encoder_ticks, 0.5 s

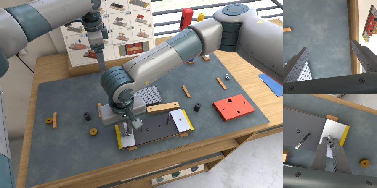R joints 83 2 -102 107 -101 81 -80, 436 106 60, 0 0 -100, -12 99 0, 13. L joints 89 22 -95 70 91 -84 -42, 736 141 135, 0 0 -100, 100 0 0, 105. Torso joints 763. Base. Camera 161 124 632, 59 -16 -79, -26 -96 0
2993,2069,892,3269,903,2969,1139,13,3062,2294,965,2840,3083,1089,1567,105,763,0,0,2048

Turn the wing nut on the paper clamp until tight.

2972,2073,914,3269,892,2996,1472,6,3062,2294,965,2840,3082,1089,1567,105,763,0,0,2048
